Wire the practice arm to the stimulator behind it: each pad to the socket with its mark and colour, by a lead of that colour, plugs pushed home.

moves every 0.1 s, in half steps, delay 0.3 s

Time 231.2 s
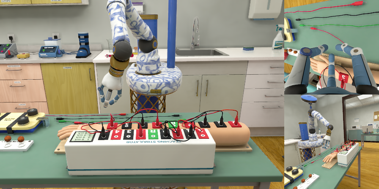C520 R454591474458588520579547461024t500480646i518510646m482510647e472481519

R434562537505468528500e492538468
R446562529502476520500
R460556518502486512500
R475546509
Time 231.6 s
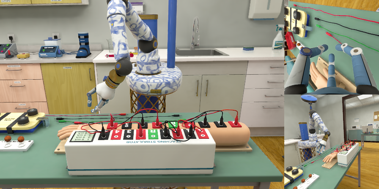C520 R437602482433573512572568487024t500480646i518510646m482510647e471487514

R486534503
R493522501
R497510501
hold
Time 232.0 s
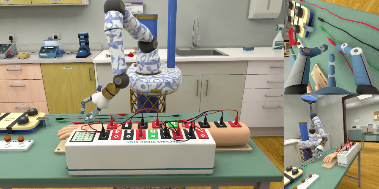C520 R428613485427568507568573494024t500480646i518510646m482510647e468495509

hold
R487502501
R474506500
R470506500
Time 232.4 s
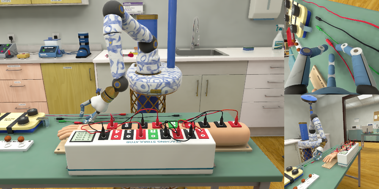C520 R428615485427568507568573494024t500480646i518510646m482510647e467496508

R473506502
R485508500
R496510500
R500512500
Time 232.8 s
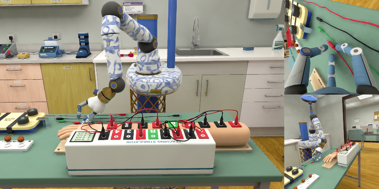C520 R422616485427568507568573494024t500480646i518510646m482510647e465497509

R500512500
R500510500
R499508502i500502501
R497506501
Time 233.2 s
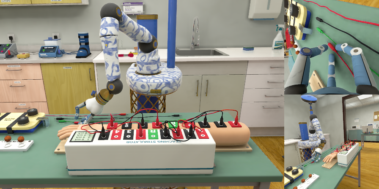C520 R422618485427568507568573494024t500480646i518509646m482510647e464499508

Ri500505502m501503501
hold
Ri500506503m501504501
Rt500504500i493499500m501502500
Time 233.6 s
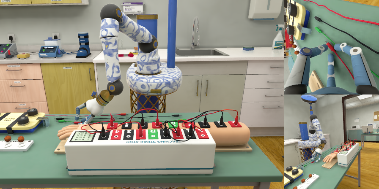C520 R422619485427568507568573494022t500480646i517507645m482507646e464500508

Ri487495493m504500500
Ri487496493m512495494
Ri487495492m511496495
Ri489495493
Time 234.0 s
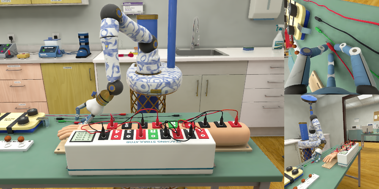C520 R422619485427568507568573494018t500482646i514505646m483507646e464500508

R500500500i488495491m507498497
Ri489497492
Ri490498493m508500497
Ri493499495
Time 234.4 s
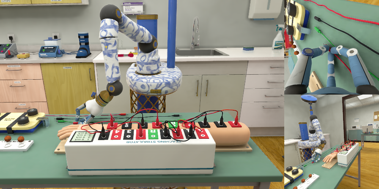C520 R421619485427568507568573494006t500484646i505501640m489503643e464500508

hold
hold
Ri493499496
Rt500497500i508507507m493504503
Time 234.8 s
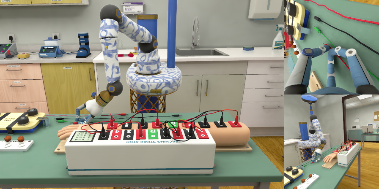C520 R421620485427568507568573494003t500484646i501499637m490503643e464500508

R503494499t500496500i519513513m491504504
R504484500i519513512
R507478499i513508506m494503502
R509474499m498501500e504480511
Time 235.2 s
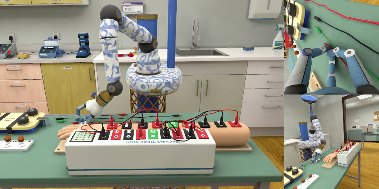C520 R422619485427568507568573494005t500483646i502499638m490506644e464500508

R507476499i502501501e502482512
R504480500
R504488502
hold
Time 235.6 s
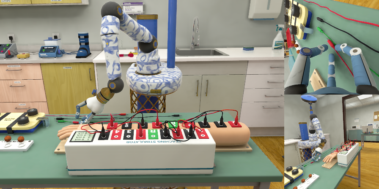C520 R423615485427568507568573494024t500480646i518510646m483510646e465496510

hold
hold
hold
hold
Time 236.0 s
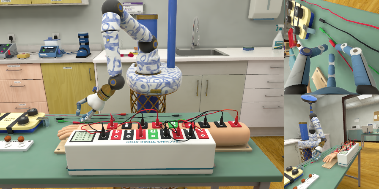C520 R424612485427568507568573494024t500480646i518510647m483510646e466494511

hold
hold
hold
hold
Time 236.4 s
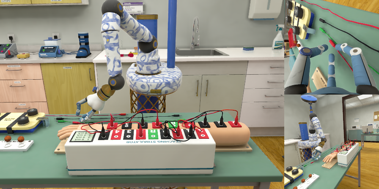C520 R424612485427568507568573494024t500480646i518510647m483510646e466494511

R492506499500506500500
R483514499500510500500
R478516499500512500500
R480516500500512500500
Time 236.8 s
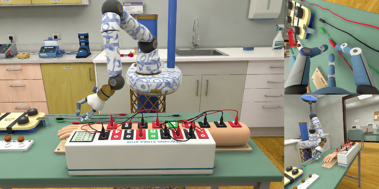C520 R424613485427568507568573493024t500480646i518510647m483510646e466495510

R487514499
R496514500
R500512500
R502512501
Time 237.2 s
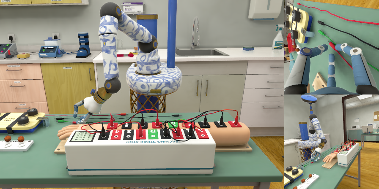C520 R419616485428568513567573488024t500480646i518510647m483510646e463499509

R500510500
R500508500i500502500
Rm500502501
R498506499i500504501m500503501
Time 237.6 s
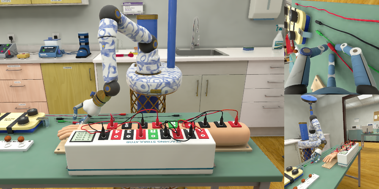C520 R419619485428568513567573488023t500480646i517508646m483508646e463501508

Ri500505501m500504502
Ri500506501m500505502
Rt500504500i493500500m507499500
Ri487496494m514496493
Ri488497495m513497494
Ri492498496m509498495
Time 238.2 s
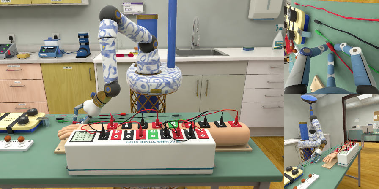C520 R420619485428568513567573488021t500480646i518506646m484506646e463502508

Rm507499496
Ri495500498m508498496
Rm509498495
hold
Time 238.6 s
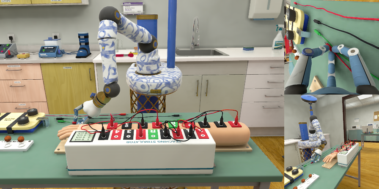C520 R419620485428568513567573488007t500484646i510504643m492504642e463502507

hold
Rm509498495
hold
hold
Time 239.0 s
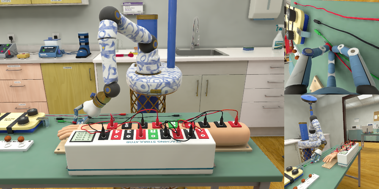C520 R419620485428568513567573488007t500484646i510504643m494503642e463502507

hold
R499484502
R500466500500502500500
R506446496499504497500
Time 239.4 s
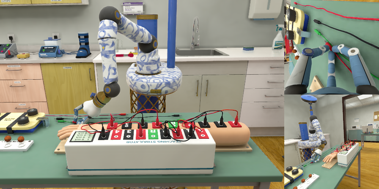C520 R419620485428568513567573488006t500484646i511504643m494503641e463502507

R516432489498510495500e509450530
R535420478497524488500e510448533
R551416468494538478500
R561422459490544474500
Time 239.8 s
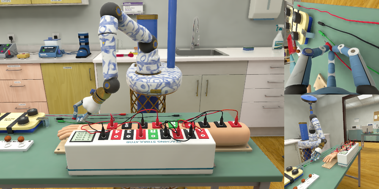C520 R420611484429569514568572486006t500484646i511504643m494503641e465493512

R565430456488544473500
R563436455486544472500
R559440454483544473500
R556444450481544474500
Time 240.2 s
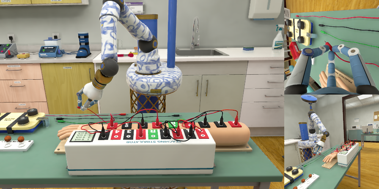C520 R432594478447580526571559462006t500484646i511504643m494503641e467485518

R555446448480544476500
R552450444477544477500
R549452441472542479500
R548456440471540481500e496494514
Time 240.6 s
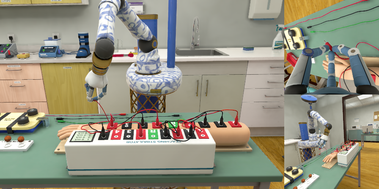C520 R446582468472592528564539434006t500484646i511504643m494503641e468483520

R547458437469540482500
R542462433466540483500
R540464432462538486500
R538468432462536488500
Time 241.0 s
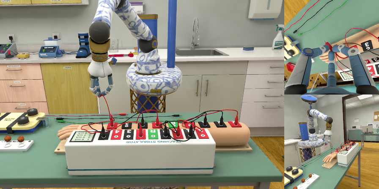C520 R458572455492599514544515412006t500484646i511504643m494503641e468481522

R537474429460534492500
R533480427457532493500
R530484426454530495500
R528492425453528497500
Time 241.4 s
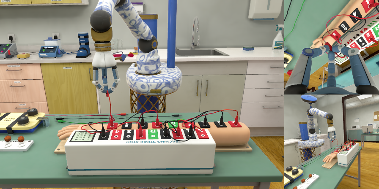C520 R468564438502599483515483403006t500484646i511504643m494503641e471477525

R526500424452526501500
R523510425449524502500
R520522428450518505500
R517540440456512505500
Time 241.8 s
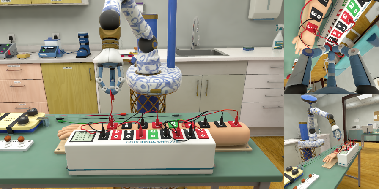C520 R473562423498590456497456410006t500484646i511504643m494503641e477474524

R513552454465508505500
R507548475479504504500
R501544492
R497536501
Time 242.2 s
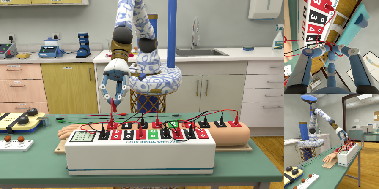C520 R476568407489570430489429430006t500484646i511504643m495503641e495477514

R500524500
R500512500
Re515504496
hold
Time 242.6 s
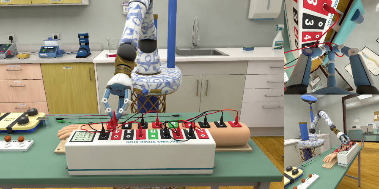C520 R477576405487566426489425435006t500484646i511504643m495503641e501481509

R500500500500502500500
hold
hold
Rt500497500i492498498m510495494
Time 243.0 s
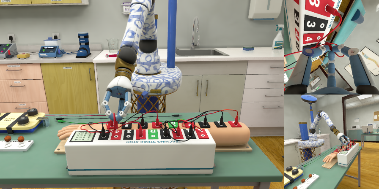C520 R477577405487566426489425435006t500484646i511504643m495503641e503481508

Ri487496492m511494491
Rm511495492
Ri488498493
Rt500499501i489500495m512499493
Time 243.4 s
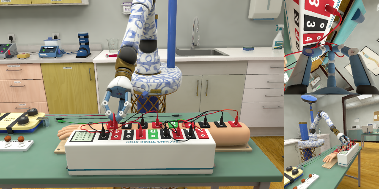C520 R477577405487566426489425435007t500483646i511503644m495501641e504481508

Rt500499500
hold
hold
hold
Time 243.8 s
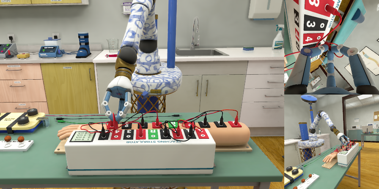C520 R477577405487566426489425435007t500481647i510501642m494500641e504481508

R502510510t500501500
R502520516
R499518508t500502500
R496510498t500502500
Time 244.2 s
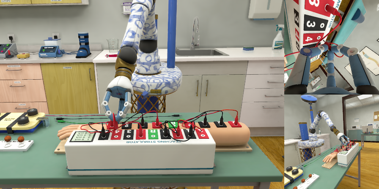C520 R477578406487566426488425435007t500481646i510501642m494500641e504481508

R493506495t500502500
R495508496
R501510498
R506510501
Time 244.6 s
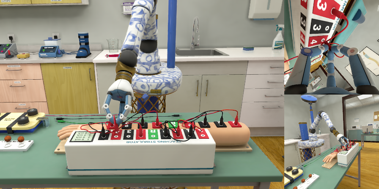C520 R476581406487566426489425435007t500482647i510502642m494500641e505483507

hold
Rt500497500
Rt500498500
Rm512496492
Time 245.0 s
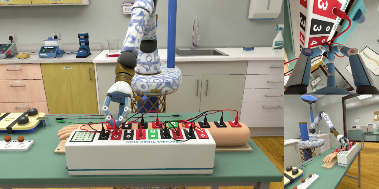C520 R477582406487565425489424436006t500483647i510503643m494502641e505484506

hold
R500500500
R502494501
R502488501
R500486500
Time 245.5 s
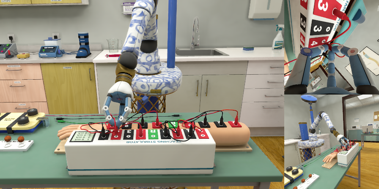C520 R477582406487565425489424436008t500481647i510503643m494502641e505484506

R497490501
hold
hold
hold
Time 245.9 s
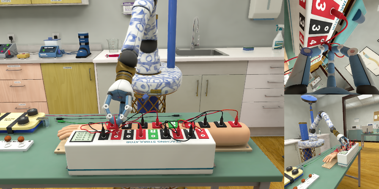C520 R477580406487566426489424435007t500481647i510503642m494502641e505482507

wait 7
R502502501
R501506503
R498508499
R493508495
R494508493
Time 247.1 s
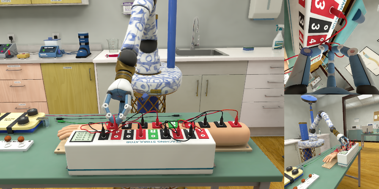C520 R477580406487566426489425435007t500481647i510503642m494502641e505483507

R495508496
R502508501
R507508505
R507506505
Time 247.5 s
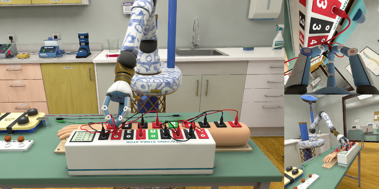C520 R476582405487566426489425435007t500481647i510503642m494502641e504484506

hold
hold
hold
R502508501512500497500
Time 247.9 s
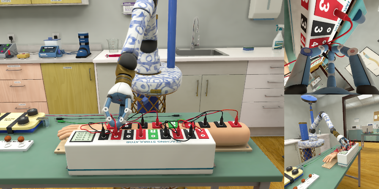C520 R477583406487565426489424436008t500481647i510502642m494502641e506484505

R503512499527500494500
R499510497537500494500e387510510
R498508495544498493500e386530501
R500506496539498491500i489497494e421538492
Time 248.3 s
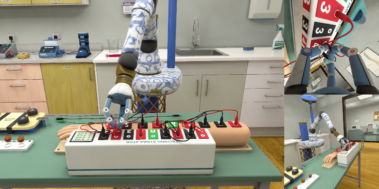C520 R477584406487570430488429431008t500481647i510503643m494503641e499484506

R500512500527498492500
R502514501515500496500
hold
Ri488496493
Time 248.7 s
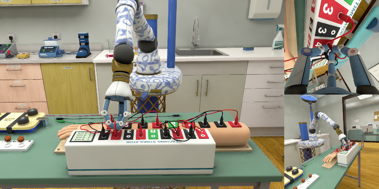C520 R477585406491587451485450415009t500481647i510504643m494504641e482489506

hold
Rt500499500i507506504m490505505
R502508501i509507505m486507507
R501504498i510508505m484508507
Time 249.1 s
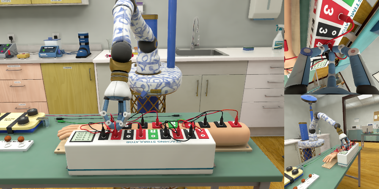C520 R477585406492588454484453413010t500481647i511504643m494505641e482490505

R500496496i505504502m491504503
R498492499i500500499m499500500
R498492499i498498499m502499499
R498492499
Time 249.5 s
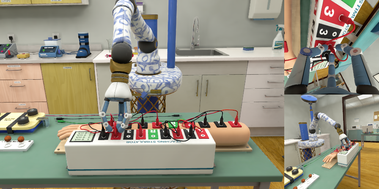C520 R477586406492589455484454412028t500480647i519512648m480511648e482491505

R501482503m502499500
R501468507m501500500
R504450515502502501500
R510438526507506499500
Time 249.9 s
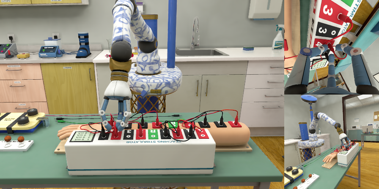C520 R477583407492589455484454412024t500480647i517510647m482510647e482490506

R527446553519518495500
R541462576530532491500
R549480584535538489500e528474516
R550496582534538486500
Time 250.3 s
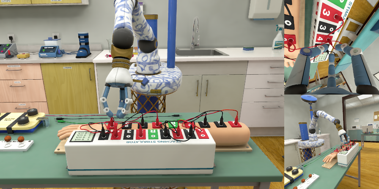C520 R481571415490593464475463411024t500480647i517510647m483510647e485482511

R548508580533538484500
R548514580534538482500
R548522580534540477500
R548526580532540477500
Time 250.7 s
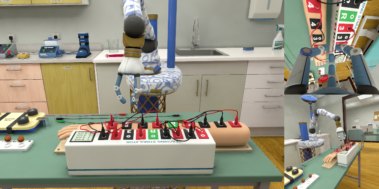C520 R490570432493599486451484415024t500480647i517510647m483510647e490477515

R547530579529538473500
R547534577525538472500
R547538577523540471500
R547540577522540468500
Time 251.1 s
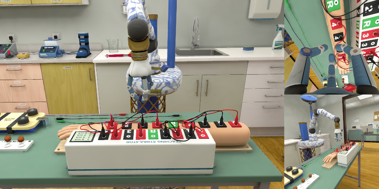C520 R501576449509599508428511432024t500480647i517510647m483510647e490476516

R548544575521540467500
R548548575517538466500
R548552575515538465500e443514510
R549556578511540464500
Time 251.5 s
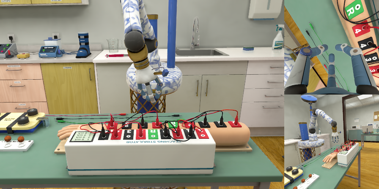C520 R512584466534593516417537459024t500480647i517510647m483510647e485476518

R552564577510540463500
R553570573506538466500
R548570560504530471500
R540564543502522479500
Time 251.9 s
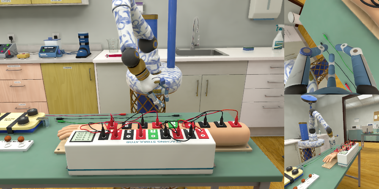C520 R526598484563577509424564489024t500480647i517510647m483510647e471481520

R534556523500512489500
R524546510
R516532503
R508520501
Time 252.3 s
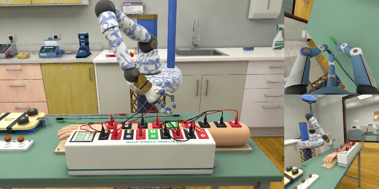C520 R533610491573568500432573500024t500480647i517510647m483510647e454498517

R504510502
hold
hold
hold
